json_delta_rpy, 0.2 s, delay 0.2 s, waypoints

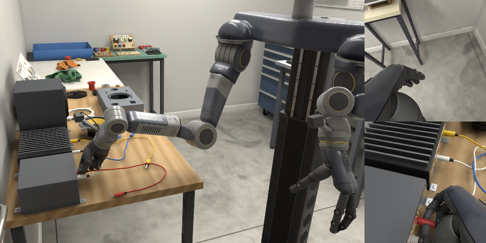R 606 -387 33, 60 6 -80, -38 -86 -34, 0, tips 15 36 106, 18 57 109, 7 45 63, -10 43 56, -22 42 51. L 376 279 162, 29 -34 -89, -13 -94 31, 96, tips 15 12 123, 21 -106 124, 4 -106 125, -13 -107 122, -28 -104 102. Base. Camera 1023 516 613, -65 -66 -38, -72 69 3

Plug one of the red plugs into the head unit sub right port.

{"right": {"position": {"x": -8.3, "y": 3.0, "z": 11.2}, "rotation": {"roll": -0.2, "pitch": -0.1, "yaw": 0.4}, "grip": 0.10, "thumb": {"thumb_x": -0.1, "thumb_y": -7.3, "thumb_z": -0.1}, "index": {"index_x": -1.1, "index_y": 8.5, "index_z": -1.2}, "middle": {"middle_x": 0.0, "middle_y": 0.0, "middle_z": 2.0}, "ring": {"ring_x": 0.0, "ring_y": -1.0, "ring_z": 1.0}, "little": {"little_x": 0.3, "little_y": -0.2, "little_z": 0.1}}, "left": {"position": {"x": 0.4, "y": -0.3, "z": -0.1}}, "base": {"forward": -0.2, "left": 0.0, "turn_left": 0.0}}
